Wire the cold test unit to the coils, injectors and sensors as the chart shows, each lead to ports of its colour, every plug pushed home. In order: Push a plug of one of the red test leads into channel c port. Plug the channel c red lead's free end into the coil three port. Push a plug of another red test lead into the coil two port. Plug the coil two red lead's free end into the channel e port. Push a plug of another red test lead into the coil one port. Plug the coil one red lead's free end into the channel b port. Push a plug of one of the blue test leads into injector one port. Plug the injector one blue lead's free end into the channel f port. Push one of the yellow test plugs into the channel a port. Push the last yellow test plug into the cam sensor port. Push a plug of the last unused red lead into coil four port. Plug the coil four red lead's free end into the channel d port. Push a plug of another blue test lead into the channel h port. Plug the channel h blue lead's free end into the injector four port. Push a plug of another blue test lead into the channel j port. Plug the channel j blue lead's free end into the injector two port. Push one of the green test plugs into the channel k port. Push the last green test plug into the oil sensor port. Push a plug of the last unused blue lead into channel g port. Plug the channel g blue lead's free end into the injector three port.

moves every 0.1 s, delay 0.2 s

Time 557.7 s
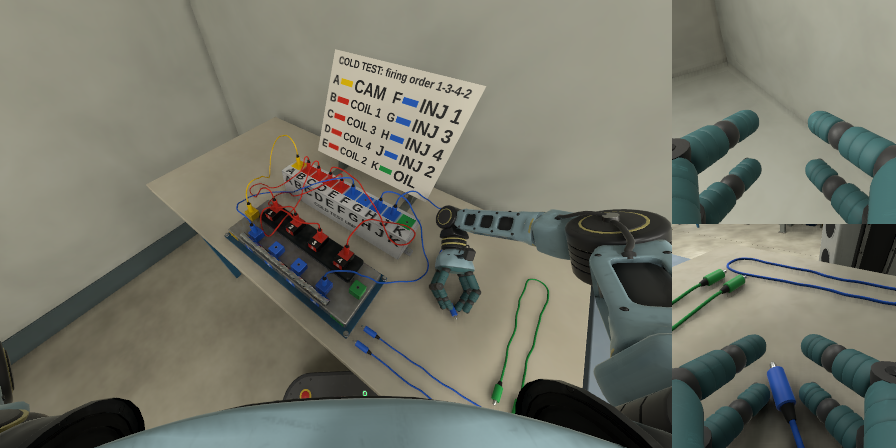C552 R570639299485536408401500516020t519482631i519518631m481518631r481482631e597569295 L392488344512425565547562563030t519523631i519476631m481476631r481523631e381585256 E498552

Rt500506499i500495500m500494499r500506499
Rt500506499i500495500m500493499
Rt500505500i500495500r500506499
Rt500504500i500495500m500499499r500501499
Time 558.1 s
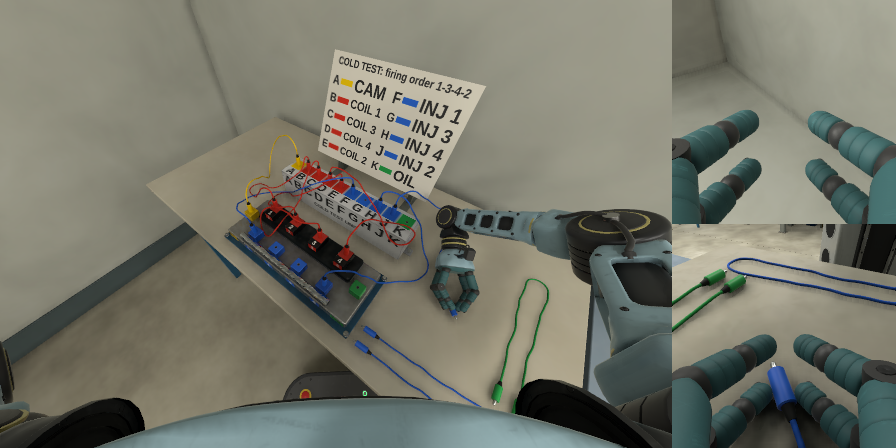C552 R570639299485536408401500516006t519490631i519512631m481514632r481485631e597569295 L392488344512425565547562563030t519523631i519476631m481476631r481523631e381585256 E498552

Rt500504500i500495500
Ri500495500
Rt500501500i500499499m500497499r500503499
Rt500504498i500493496m500491497r500508497
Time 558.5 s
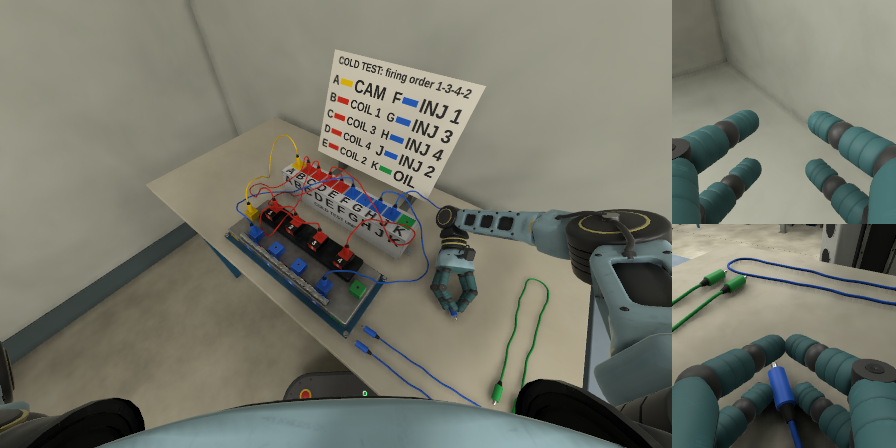C552 R570639299485536408401500516000t519494631i519508631m481514631r481485631e597569295 L392488344512425565547562563030t519523631i519476631m481476631r481523631e381585256 E498552

Rt500508496i500487493m500485494r500515495
R501499499t500510494i500484491m500481491r500519492
R500496499m500483492
R500489499i500485492m500484493
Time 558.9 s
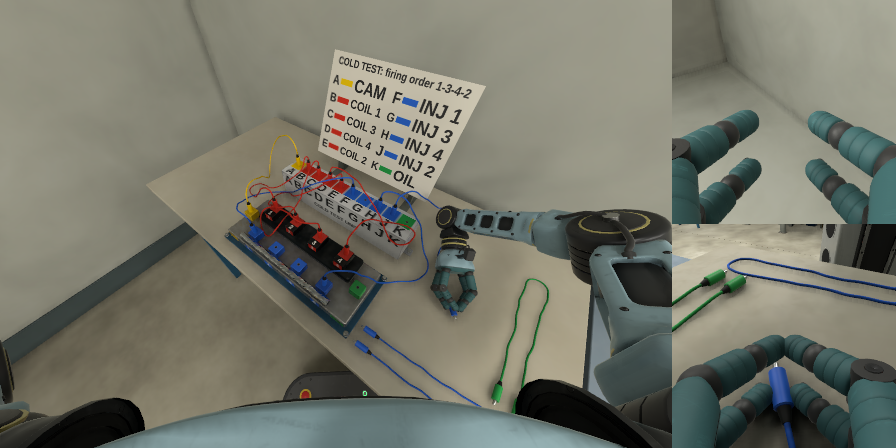C552 R570639299485536408401500516000t519495630i519506630m481511630r481485631e597569295 L392488344512425565547562563030t519523631i519476631m481476631r481523631e381585256 E498552

R500480499t500509496
R500478499e507486498
hold
hold
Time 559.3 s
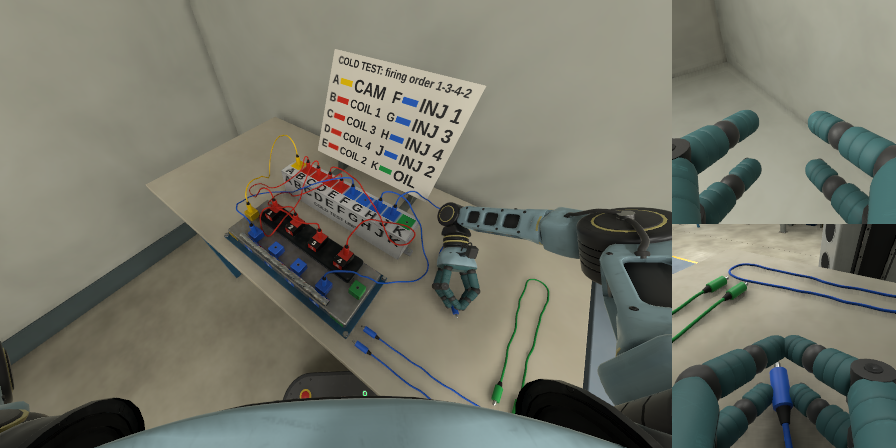C552 R570634299485536408401500516000t519495630i519506630m481510630r481486631e599565294 L392488344512425565547562563030t519523631i519476631m481476631r481523631e381585256 E498552

R501498499
hold
hold
hold
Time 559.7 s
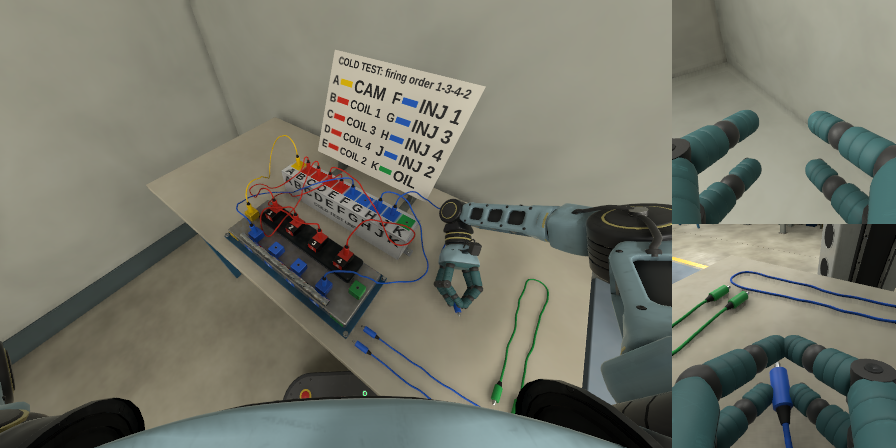C552 R570633299485536408401500516000t519495630i519506630m481510630r481486631e600564294 L392488344512425565547562563030t519523631i519476631m481476631r481523631e381585255 E498552

R494491500502500501500
R487483502505500501500
R475473505510500503500
R465468508514499504500
R455465510518499505500e503475501
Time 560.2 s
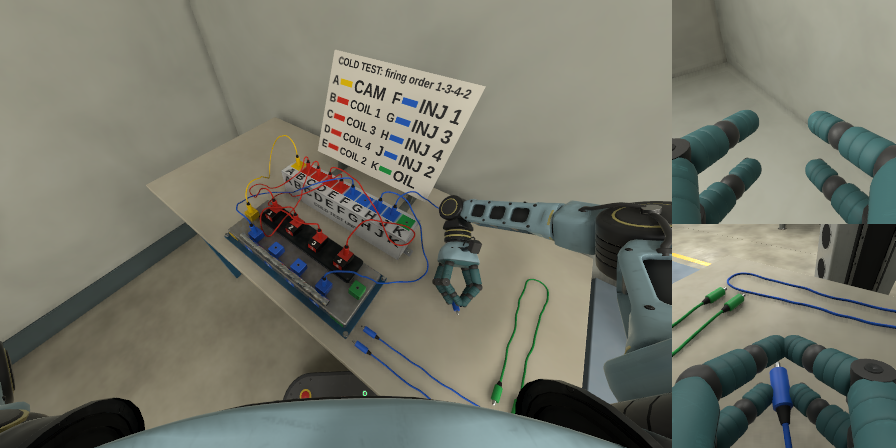C552 R566628300485540410401498515000t519495630i519506630m481510630r481486631e601561293 L392488344512425565547562563030t519523631i519476631m481476631r481523631e381585255 E498552

R448464512520498506500
R444464512521498506500
R443464512522498506500
R443465512522497505500e488477509
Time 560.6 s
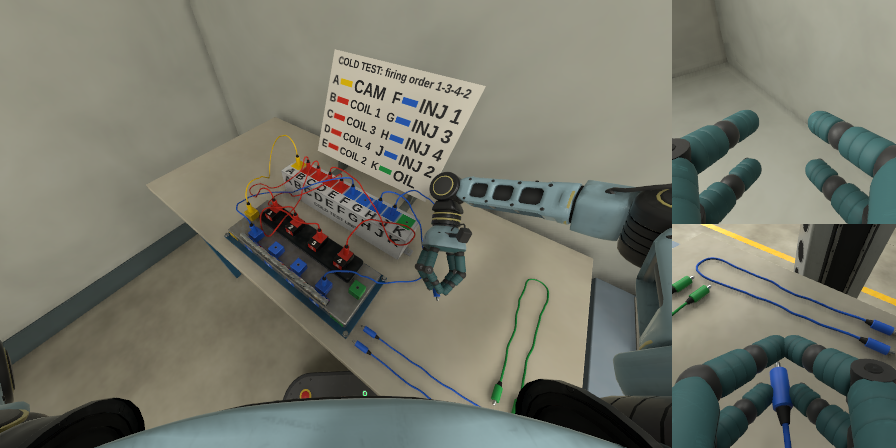C552 R548615305484561422401488510000t519495630i519506630m481510630r481486631e602553293 L392488344512425565547562563030t519523631i519476631m481476631r481523631e381585256 E498552

R443465512523497505500e484476511
R443465513523496505500e481476512
R443464513523496505500e477476513
R443465513522496504500e472475514
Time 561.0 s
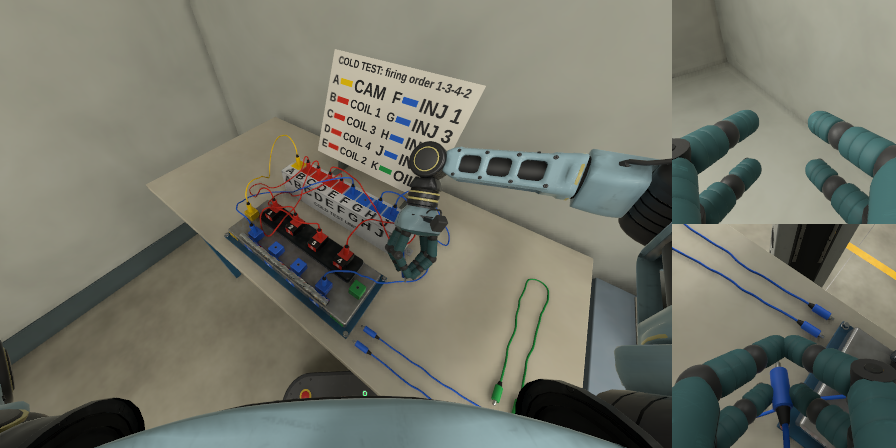C552 R528604310484579440402482502000t519495630i519506630m481510630r481486631e598545297 L392488344512425565547562563030t519523631i519476631m481476631r481523631e381585256 E498552

R443468513522495504500e467474514
R442474513523495503500
R442482513523494503500
R442492513523494502500
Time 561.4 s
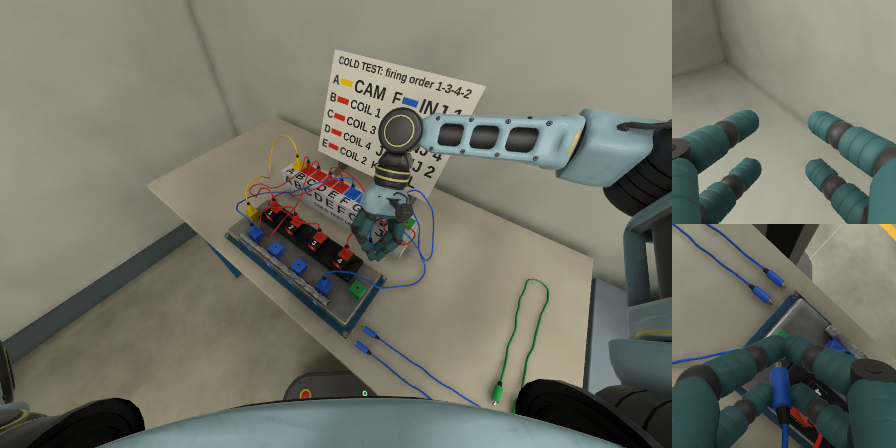C552 R512595314485590459402480492000t519495630i519506630m481510630r481486631e587536301 L392488344512425565547562563030t519523631i519476631m481476631r481523631e381585256 E498552

R442502514523494502500e453484511
R442511514524494501500e449488510
R442517514524494500500e446492508
R441521514524493500500e443495505
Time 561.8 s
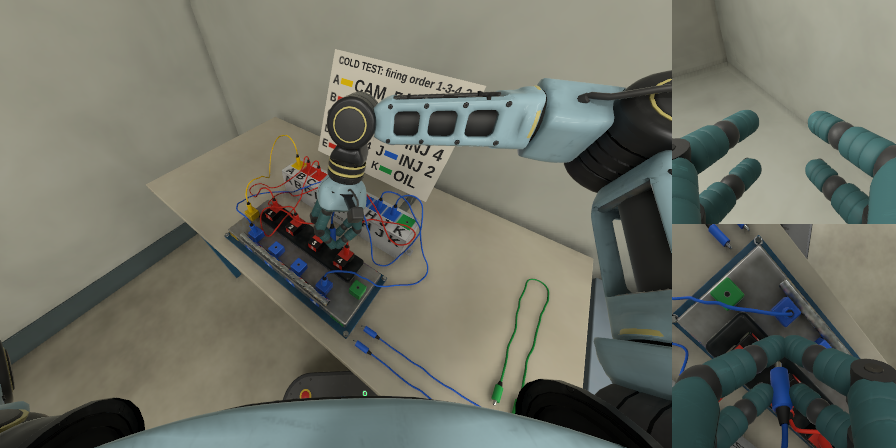C552 R490596321487598485404484479000t519495630i519506630m481510630r481486631e572531305 L392488344512425565547562563030t519523631i519476631m481476631r481523631e381585256 E498552

R442525515524493500500
R444527515523493499500
R448527514522494498500
R456524511519495499500
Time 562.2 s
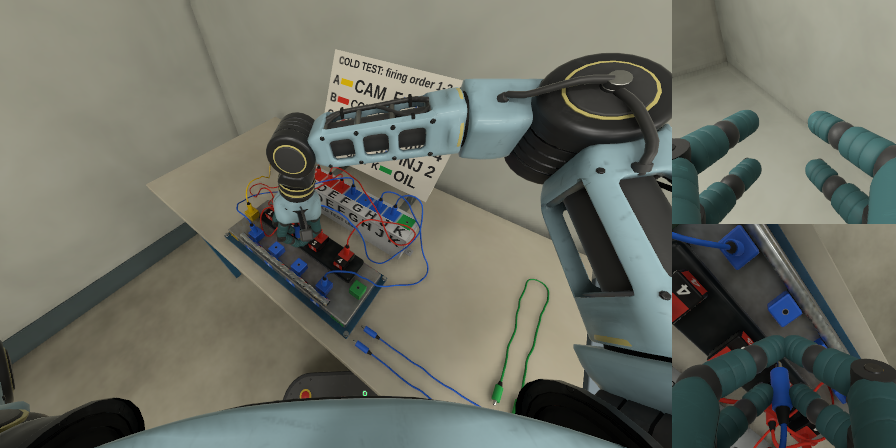C552 R473603326489599507405491469000t519495630i519506630m481510630r481486631e552530307 L392488344512425565547562563030t519523631i519476631m481476631r481523631e381585256 E498552

R466520508515496499500
R479512504510497500500
R490506502
hold
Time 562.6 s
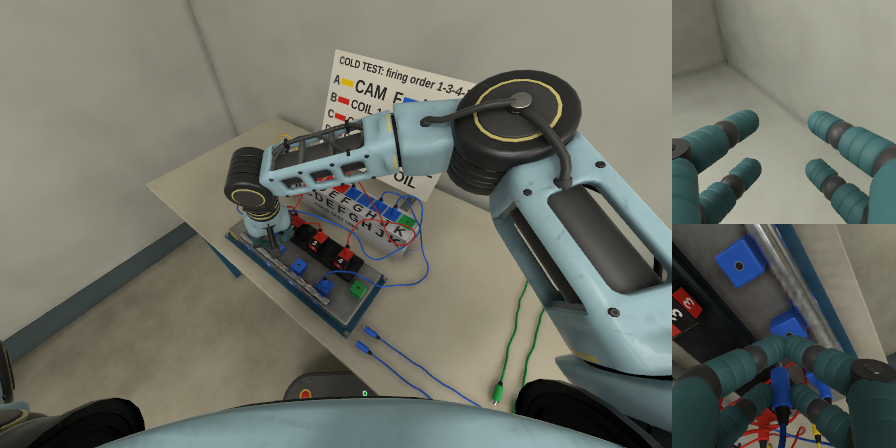C552 R460610330490597523407500463000t519495630i519506630m481510630r481486631e538533305 L393488344512425565547562563030t519523631i519476631m481476631r481523631e381585256 E498552

hold
hold
hold
hold
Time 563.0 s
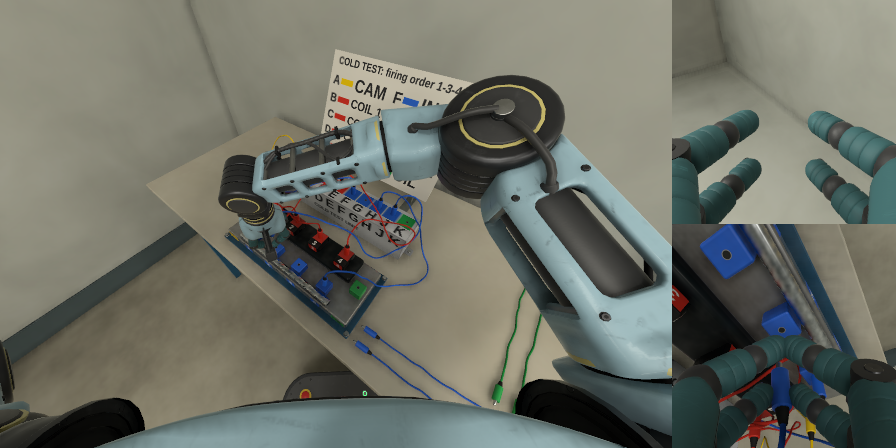C552 R459611330490596525407500463000t519495630i519506630m481510630r481486631e537534305 L393488344512425565547562563030t519523631i519476631m481476631r481523631e381585256 E498552

hold
hold
hold
hold
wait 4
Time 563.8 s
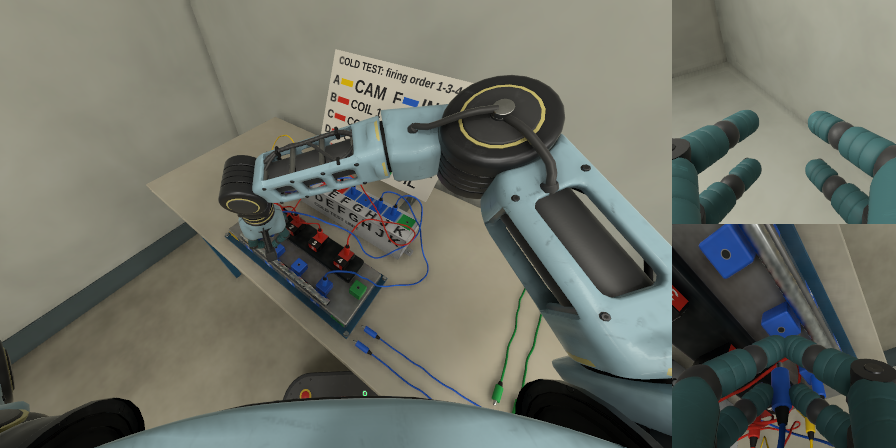C552 R459611330490596525407500463000t519495630i519506630m481510630r481486631e537534305 L393488344512425565547562563030t519523631i519476631m481476631r481523631e381585256 E498552

hold
hold
hold
hold
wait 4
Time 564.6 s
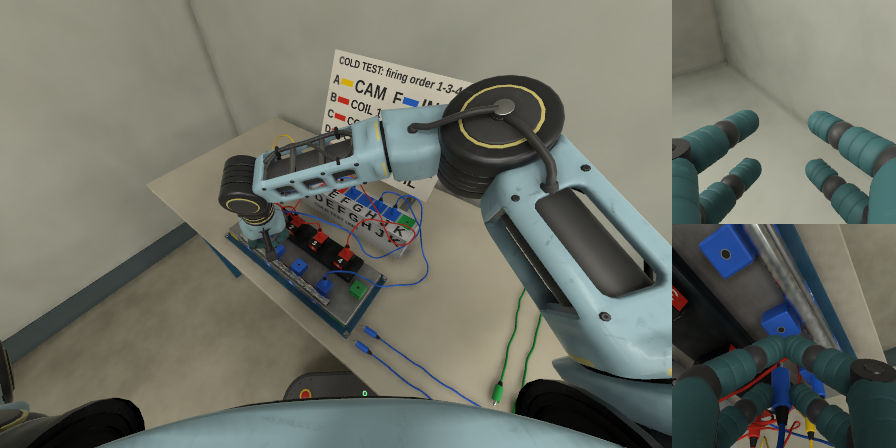C552 R459611330490596525407500463000t519495630i519506630m481510630r481486631e537534305 L393488344512425565547562563030t519523631i519476631m481476631r481523631e381585256 E498552

hold
hold
hold
hold
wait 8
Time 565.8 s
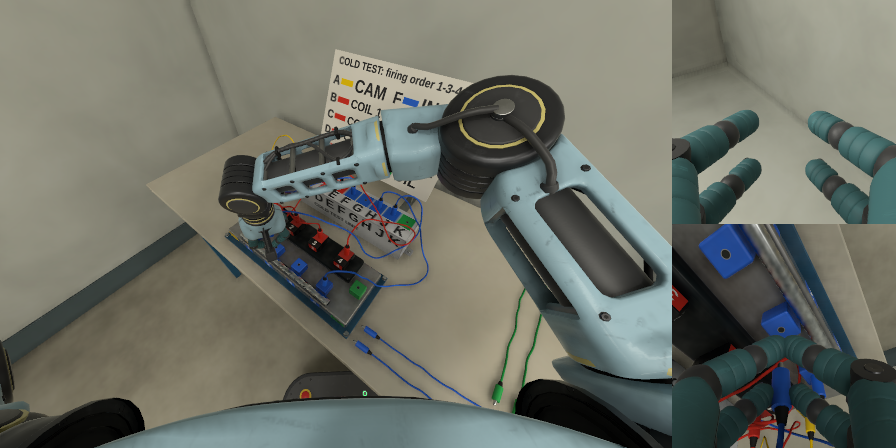C552 R459611330490596525407500463000t519495630i519506630m481510630r481486631e537534305 L393488344512425565547562563030t519523631i519476631m481476631r481523631e381585256 E498552

hold
hold
hold
hold
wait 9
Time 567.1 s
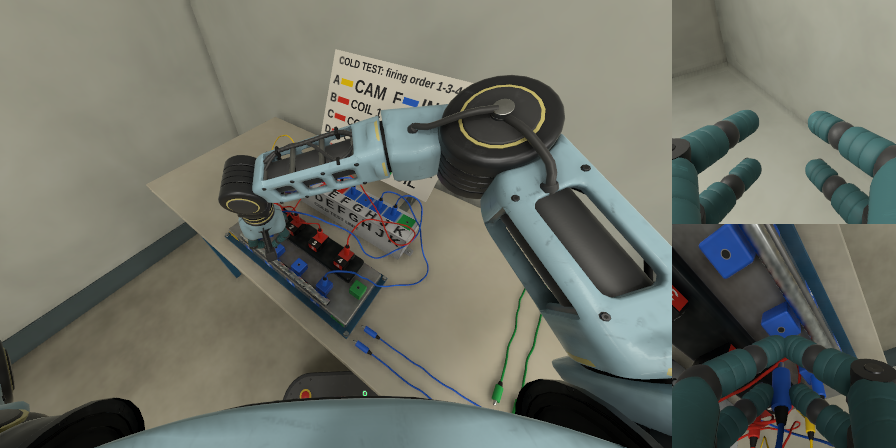C552 R459611330490596525407500463000t519495630i519506630m481510630r481486631e537534305 L393488344512425565547562563030t519523631i519476631m481476631r481523631e381585256 E498552

hold
hold
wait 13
R502508499499500500500t500512494i500481490m500480490r500522490e495504500
R502516500498501499500t500520487i500469478m500468479r500534479e494508500
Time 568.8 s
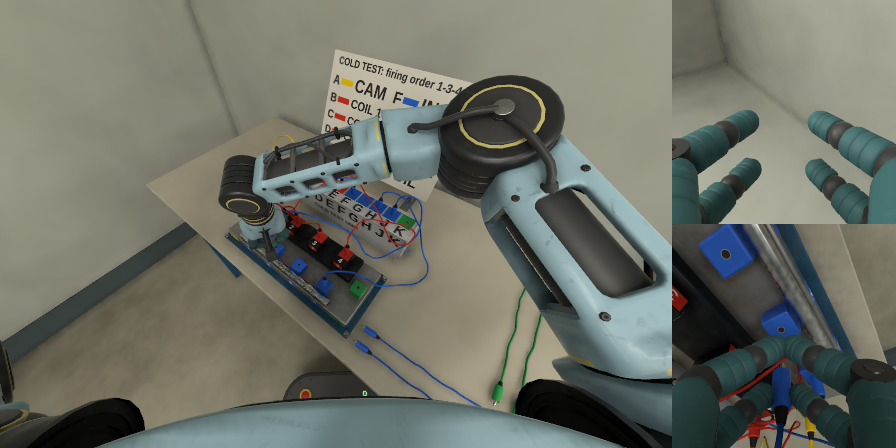C552 R459611330490596525407500463000t519495630i519506630m481510630r481486631e537534305 L393488344512425565547562563030t519523631i519476631m481476631r481523631e381585256 E498552

R502522500497501499500t500525482i500463469m500462470r500541470e492513501
R502523500496501499500t500525482m500461470
R501520499
R501516499
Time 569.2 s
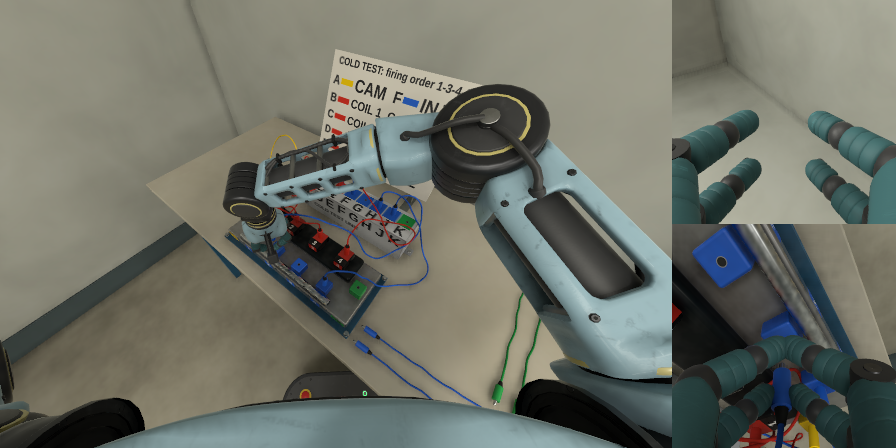C552 R460618331491597521407500464000t519496629i519505630m481510630r481487631e535537305 L393488344512425565547562563030t519523631i519476631m481476631r481523631e381585256 E498552

R501511499
R501507499i500463469
R501504499
hold
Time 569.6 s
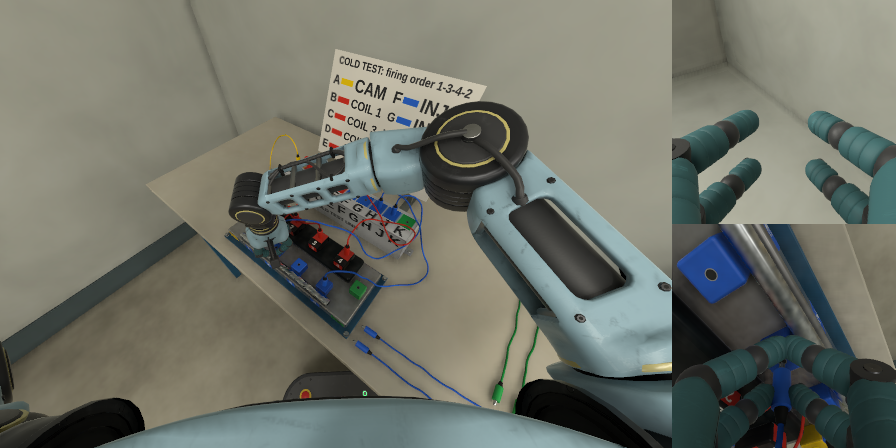C552 R459622331491597521407499464000t519496629i519505630m481510630r481487631e535540306 L393488344512425565547562563030t519523631i519476631m481476631r481523631e381585256 E498552

hold
hold
hold
hold
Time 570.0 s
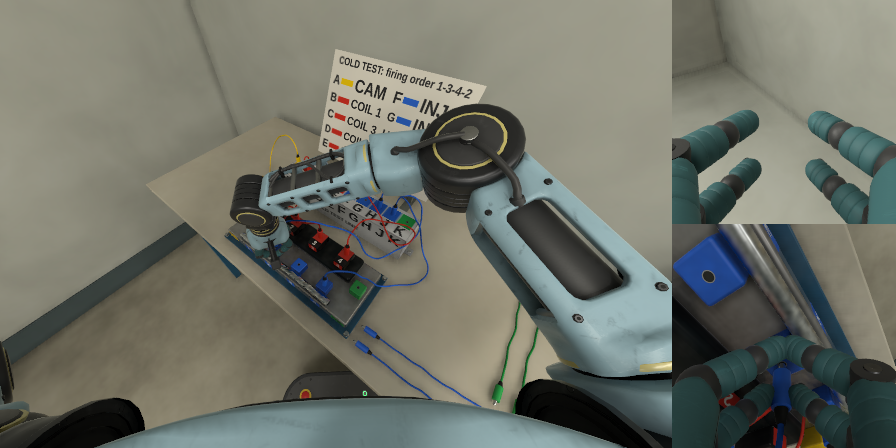C552 R459622331491597521407499464000t519496629i519505630m481510630r481487631e534540306 L393488344512425565547562563030t519523631i519476631m481476631r481523631e381585256 E498552

R502500499
hold
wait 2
R502502499
R502504498
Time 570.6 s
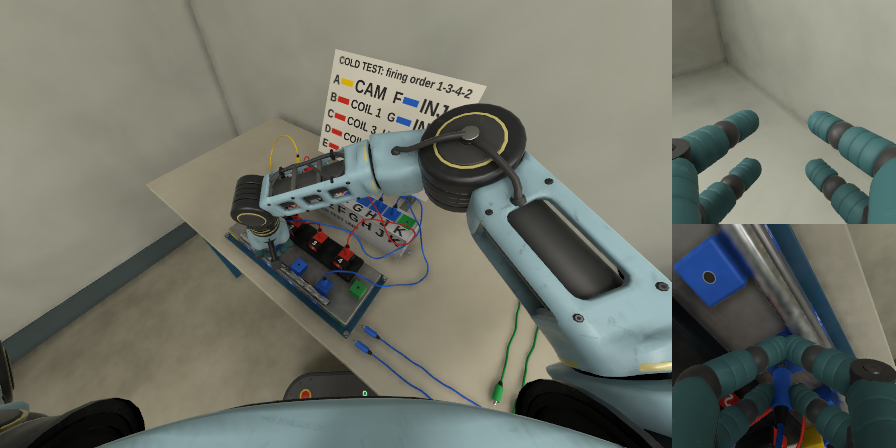C552 R460622331491597521407499464000t519496629i519505630m481510630r481487631e535540306 L393488344512425565547562563030t519523631i519476631m481476631r481523631e381585256 E498552

R502507498
R502510498
R502512498
R502513498
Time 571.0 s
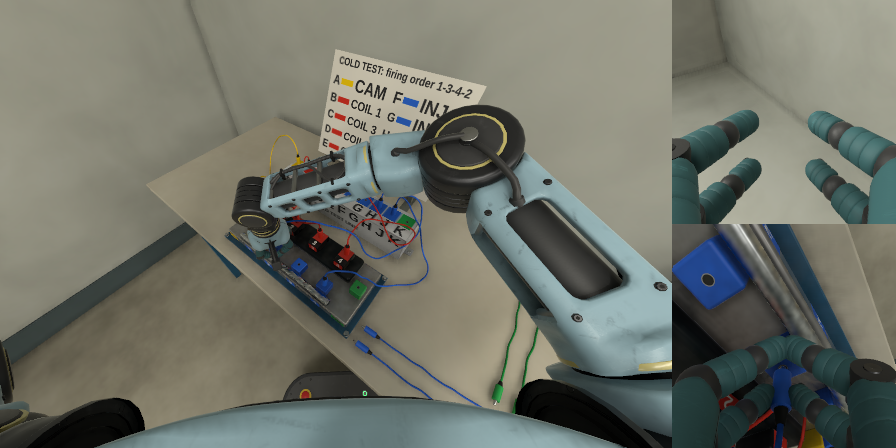C552 R460624331491597521407499464000t519496629i519505630m481510630r481487630e535541306 L393488344512425565547562563030t519523631i519476631m481476631r481523631e381585256 E498552

hold
hold
R502508499499500499500
hold
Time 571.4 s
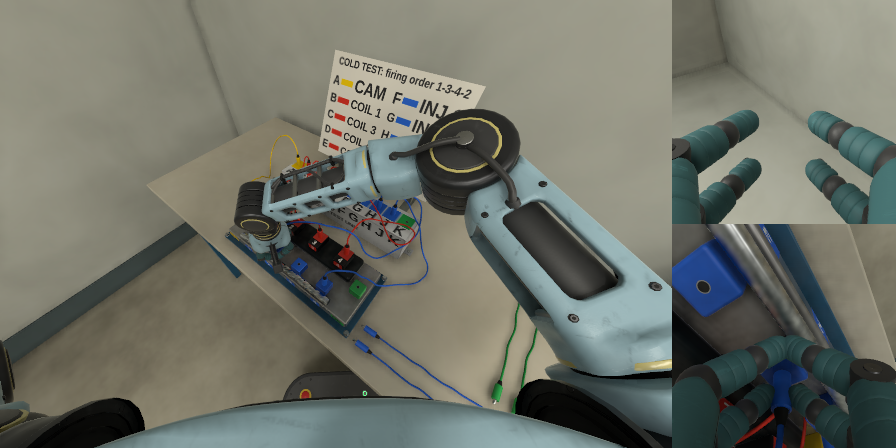C552 R460625331491597522407499464000t519496629i519505630m481510630r481487630e534541307 L392488344512425565547562563030t519523631i519476631m481476631r481523631e381585257 E498552

hold
R502502500
R502497500
R502496500
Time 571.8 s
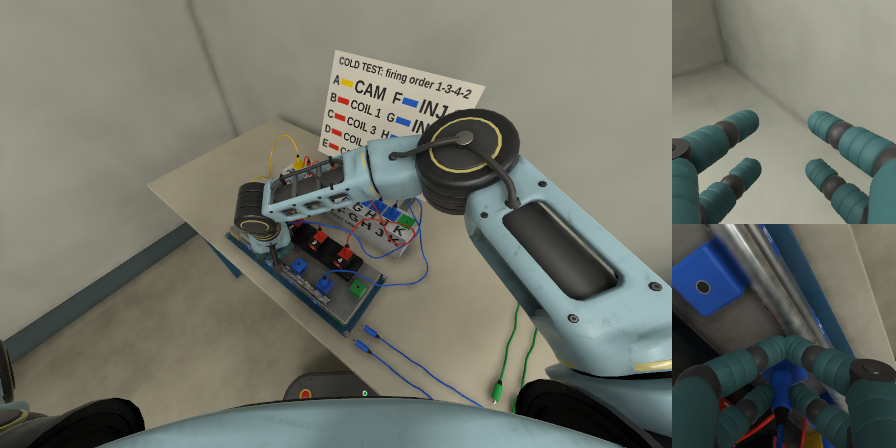C552 R460625331491597523407500464000t519496629i519505630m481510630r481487630e534541307 L392488344512425565547562563030t519523631i519476631m481476631r481523631e381585257 E498552

hold
R502497499
hold
hold
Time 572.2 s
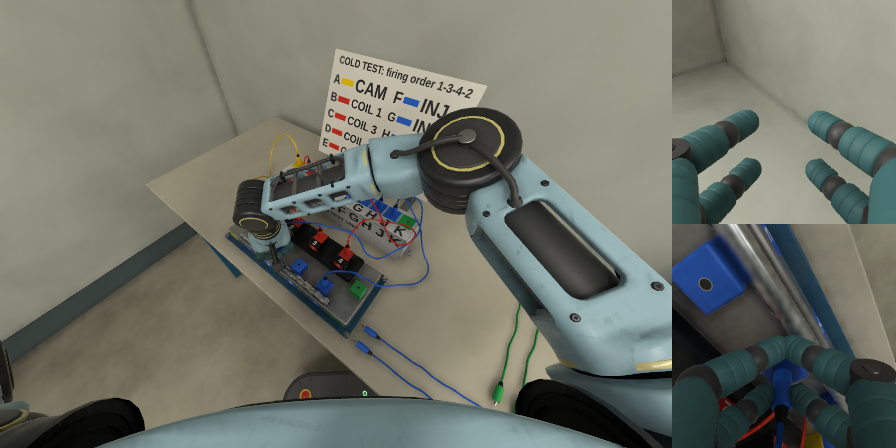C552 R460624330491597521407500464000t519496629i519505630m481510630r481487630e535541306 L393488344512425565547562563030t519523631i519476631m481476631r481523631e381585256 E498552

hold
Rt500521486i500467474m500465474r500537474
Rt500506495i500484489m500481489r500521489
Rt500488501i500508500m500504499r500499499
Rt500482502i500518502m500513501r500490501
Rm500514501r500489500
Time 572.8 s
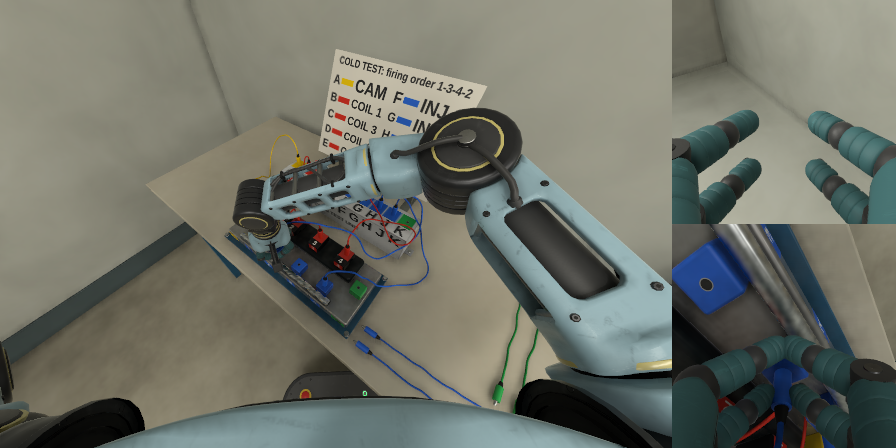C552 R460624330492597521407500464000t519490629i519507628m481513630r481486630e535541306 L393488344512425565547562563030t519523631i519476631m481476631r481523631e381585256 E498552

Rr500489501
Rm500505501r500496501
Rm500501500r500499500
R504493495t500499500m500499500r500501500
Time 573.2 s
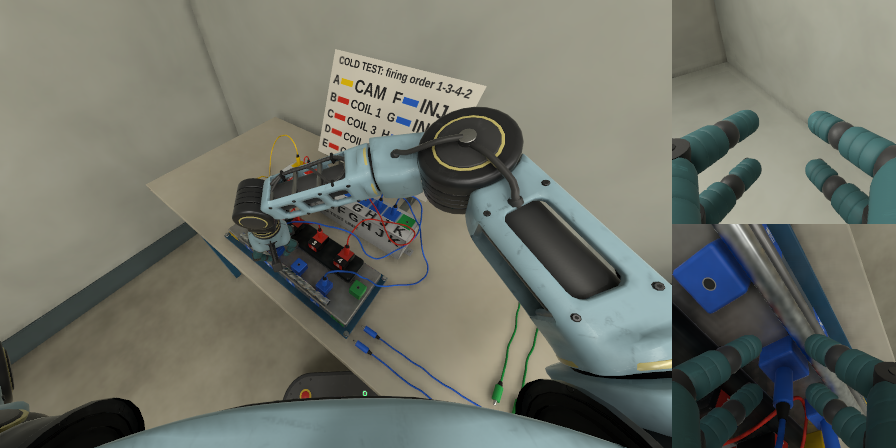C552 R460624330492597521407500464028t519478631i519522631m481524631r481476631e535541306 L393488344512425565547562563030t519523631i519476631m481476631r481523631e381585256 E498552

R511481488e509483500
R517471482e517473499
R520465478
R521463477
